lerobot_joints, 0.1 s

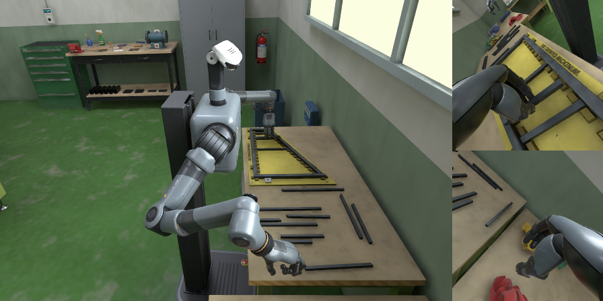R joints -37 35 54 133 79 -82 -21, 300 -518 177, 5 1 -100, 98 18 5, 41, tips 17 18 124, 26 76 125, 6 76 125, -13 41 66. L joints -40 64 33 99 112 -93 -104, 256 537 56, 5 -5 -100, -8 100 -5, 5, tips 16 -35 123, 24 -57 124, 6 -57 124, -14 -43 57. Torso joints 706. Base. Camera 231 -1091 909, -12 85 -51, 99 12 -4
{"right_j1.pos": -37.4, "right_j2.pos": 35.5, "right_j3.pos": 54.4, "right_j4.pos": 133.0, "right_j5.pos": 78.5, "right_j6.pos": -82.4, "right_j7.pos": -21.4, "right_grip.pos": 43, "right_thumb_x.pos": 16.6, "right_thumb_y.pos": 17.9, "right_thumb_z.pos": 123.8, "right_index_x.pos": 26.2, "right_index_y.pos": 75.7, "right_index_z.pos": 124.6, "right_middle_x.pos": 5.6, "right_middle_y.pos": 75.6, "right_middle_z.pos": 124.9, "right_ring_x.pos": -13.1, "right_ring_y.pos": 40.6, "right_ring_z.pos": 66.2, "left_j1.pos": -40.4, "left_j2.pos": 64.4, "left_j3.pos": 32.8, "left_j4.pos": 98.5, "left_j5.pos": 112.5, "left_j6.pos": -92.5, "left_j7.pos": -104.1, "left_grip.pos": 6, "left_thumb_x.pos": 16.3, "left_thumb_y.pos": -35.3, "left_thumb_z.pos": 122.6, "left_index_x.pos": 24.4, "left_index_y.pos": -57.4, "left_index_z.pos": 124.2, "left_middle_x.pos": 5.6, "left_middle_y.pos": -57.1, "left_middle_z.pos": 124.2, "left_ring_x.pos": -13.6, "left_ring_y.pos": -43.1, "left_ring_z.pos": 56.5, "t1.pos": 706.5, "forward.pos": 0.0, "left.pos": 0.0, "turn_left.pos": 0.0}

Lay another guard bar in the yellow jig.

{"right_j1.pos": -37.4, "right_j2.pos": 35.4, "right_j3.pos": 54.4, "right_j4.pos": 133.0, "right_j5.pos": 78.5, "right_j6.pos": -82.4, "right_j7.pos": -21.5, "right_grip.pos": 43, "right_thumb_x.pos": 16.5, "right_thumb_y.pos": 17.4, "right_thumb_z.pos": 123.0, "right_index_x.pos": 25.8, "right_index_y.pos": 76.4, "right_index_z.pos": 124.6, "right_middle_x.pos": 5.6, "right_middle_y.pos": 75.6, "right_middle_z.pos": 124.9, "right_ring_x.pos": -13.3, "right_ring_y.pos": 40.6, "right_ring_z.pos": 66.3, "left_j1.pos": -40.4, "left_j2.pos": 63.2, "left_j3.pos": 32.3, "left_j4.pos": 98.6, "left_j5.pos": 111.9, "left_j6.pos": -91.8, "left_j7.pos": -105.8, "left_grip.pos": 0, "left_thumb_x.pos": 21.7, "left_thumb_y.pos": -68.8, "left_thumb_z.pos": 106.1, "left_index_x.pos": 23.4, "left_index_y.pos": -40.3, "left_index_z.pos": 116.4, "left_middle_x.pos": 5.6, "left_middle_y.pos": -39.3, "left_middle_z.pos": 114.3, "left_ring_x.pos": -13.5, "left_ring_y.pos": -42.7, "left_ring_z.pos": 56.5, "t1.pos": 706.6, "forward.pos": 0.1, "left.pos": 0.0, "turn_left.pos": 0.0}
